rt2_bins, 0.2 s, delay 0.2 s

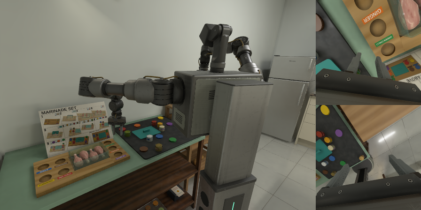R 561 -279 1178, 0 0 -100, 0 -100 0, 110. L 468 432 873, -1 0 -100, 39 92 0, 41. Base. Camera -564 490 1402, 90 -31 -30, -31 -95 3

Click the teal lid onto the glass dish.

0 128 128 128 128 128 128 0 143 97 125 128 129 100 161 128 128 128
